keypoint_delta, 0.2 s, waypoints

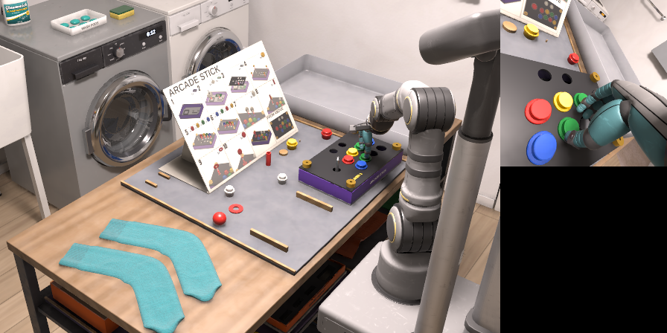R 325 937 1491, 0 100 0, -3 0 100, 31, tips 13 17 105, 18 61 106, 3 60 106. Base. Camera 1023, 0 55 83, 100 -1 0

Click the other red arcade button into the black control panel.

R483482538500500493500500505t500498500i500502500m500504500 B500500500
